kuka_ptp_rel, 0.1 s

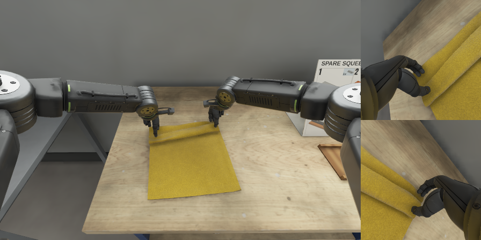R joints 93 29 -113 76 82 -54 46, 613 -145 912, -28 -3 -96, 95 11 -28, 34, tips 13 16 104, 20 63 105, 5 63 105, -8 34 56, -18 33 50. L joints 98 26 -119 90 74 -59 78, 563 99 912, -27 -3 -96, -95 -11 28, 34, tips 13 -16 104, 20 -63 105, 5 -63 105, -8 -34 55, -18 -33 50. Torso joints 746. Base. Head 0 46. Camera 137 0 1418, 69 0 -72, 0 -100 0

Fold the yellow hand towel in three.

R: PTP_REL {A1 0.61, A2 1.89, A3 -0.42, A4 4.29, A5 -1.96, A6 -0.40, A7 2.87}
R: GRIP(34.3)
L: PTP_REL {A1 0.33, A2 0.88, A3 -0.14, A4 3.50, A5 -1.56, A6 -0.88, A7 2.80}
